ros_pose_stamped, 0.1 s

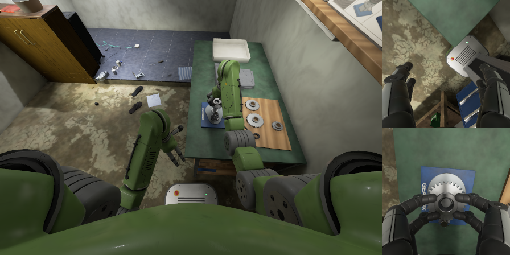R 614 -153 104, 14 2 -99, 5 -100 -1, 30, tips 18 -23 131, 18 23 131, -18 19 131, -18 -19 130. L 307 98 116, -1 -7 -100, -78 -62 5, 126, tips 18 74 147, 18 -74 147, -18 -74 147, -18 74 147. Base. Camera 100 0 710, 49 0 -87, 1 -100 0
right_pose: {position: {x: 0.6142, y: -0.1527, z: 0.1043}, orientation: {x: -0.997, y: -0.025, z: -0.069, w: 0.008}}
right_gripper: {position: 0.0296}
right_thumb: {thumb_x: 0.0183, thumb_y: -0.0229, thumb_z: 0.1308}
right_index: {index_x: 0.0184, index_y: 0.0226, index_z: 0.1306}
right_middle: {middle_x: -0.0184, middle_y: 0.0193, middle_z: 0.1307}
right_ring: {ring_x: -0.0184, ring_y: -0.0195, ring_z: 0.1304}
left_pose: {position: {x: 0.3069, y: 0.0984, z: 0.1157}, orientation: {x: 0.901, y: -0.432, z: 0.010, w: 0.031}}
left_gripper: {position: 0.1261}
left_thumb: {thumb_x: 0.0184, thumb_y: 0.0740, thumb_z: 0.1466}
left_index: {index_x: 0.0184, index_y: -0.0741, index_z: 0.1465}
left_middle: {middle_x: -0.0184, middle_y: -0.0741, middle_z: 0.1465}
left_ring: {ring_x: -0.0184, ring_y: 0.0741, ring_z: 0.1465}
base: {forward: 0.0000, left: 0.0000, turn_left: 0.000}

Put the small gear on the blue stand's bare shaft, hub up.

right_pose: {position: {x: 0.6131, y: -0.1521, z: 0.0933}, orientation: {x: -0.997, y: -0.025, z: -0.070, w: 0.008}}
right_gripper: {position: 0.0144}
right_thumb: {thumb_x: 0.0182, thumb_y: -0.0093, thumb_z: 0.1221}
right_index: {index_x: 0.0184, index_y: 0.0024, index_z: 0.1194}
right_middle: {middle_x: -0.0174, middle_y: 0.0018, middle_z: 0.1212}
right_ring: {ring_x: -0.0174, ring_y: -0.0009, ring_z: 0.1194}
left_pose: {position: {x: 0.3065, y: 0.0983, z: 0.1159}, orientation: {x: 0.901, y: -0.432, z: 0.011, w: 0.031}}
base: {forward: 0.0000, left: 0.0001, turn_left: 0.000}
